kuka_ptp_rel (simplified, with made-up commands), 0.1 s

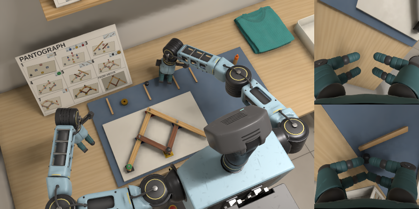R joints 78 -1 -93 32 -88 70 56, 618 -26 841, 6 16 -99, -91 41 1, 8, tips 19 -12 108, 19 12 108, -19 6 108, -19 -7 108. L joints 91 85 -91 109 -90 90 -132, 416 413 958, 0 0 -100, -91 -41 -1, 24, tips 19 20 109, 19 -20 109, -19 -20 109, -19 20 109. Torso joints 690. Base. Camera -139 309 2242, 41 -16 -90, -39 -92 -1

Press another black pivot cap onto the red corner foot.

R: PTP_REL {A1 0.82, A2 1.11, A3 -0.25, A4 4.19, A5 -0.33, A6 0.52, A7 2.75}
R: GRIP(0.0)
R: SET_index({index_x 0.0, index_y -1.1, index_z -0.7})
R: SET_ring({ring_x 0.0, ring_y 0.1, ring_z -1.0})
L: GRIP(24.4)
